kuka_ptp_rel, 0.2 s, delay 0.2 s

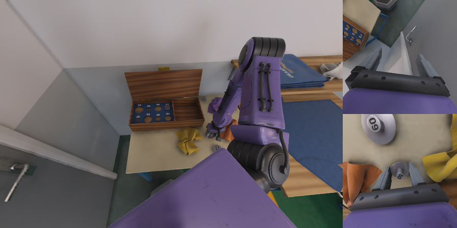R joints 127 37 -27 122 -31 4 13, 264 -446 20, 0 0 -100, 49 87 0, 48. L joints 157 -15 -45 65 78 -135 18, 470 351 616, 0 0 -100, 0 100 0, 94. Torso joints 824. Base. Head -31 54. Camera 112 -38 740, 50 -30 -81, -52 -85 0

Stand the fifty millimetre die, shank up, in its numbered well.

R: PTP_REL {A1 2.86, A2 -0.64, A3 -1.53, A4 1.54, A5 0.08, A6 -1.01, A7 0.09}
R: GRIP(38.2)
L: PTP_REL {A1 0.05, A2 0.01, A3 -0.07, A4 0.11, A5 -0.04, A6 0.06, A7 -0.16}
